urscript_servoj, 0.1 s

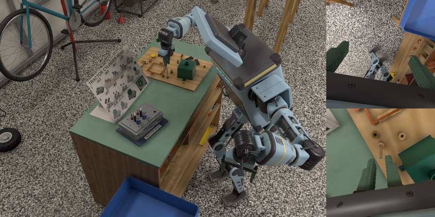R joints 107 103 -81 131 93 -90 90, 297 -466 138, 0 0 -100, -88 -47 -1, 18. L joints 96 87 -46 107 97 -114 65, 374 511 258, 0 0 -100, 70 -72 0, 110. Torso joints 426. Base. Camera 897 1117 1399, -24 -67 -70, -93 37 -4
servoj([1.8722, 1.8032, -1.4058, 2.2840, 1.6215, -1.5786, 1.5633]) # right
rq_move(212) # right
servoj([1.6673, 1.5130, -0.8024, 1.8598, 1.6847, -1.9953, 1.1370]) # left
rq_move(0) # left
set_torso([0.426])
set_base([0.000, 0.000, 0.0000])

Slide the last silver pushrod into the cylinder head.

servoj([1.8579, 1.8069, -1.4181, 2.2858, 1.6057, -1.5584, 1.5625]) # right
servoj([1.6673, 1.5136, -0.8023, 1.8607, 1.6847, -1.9955, 1.1370]) # left
set_base([0.000, 0.000, -0.0001])
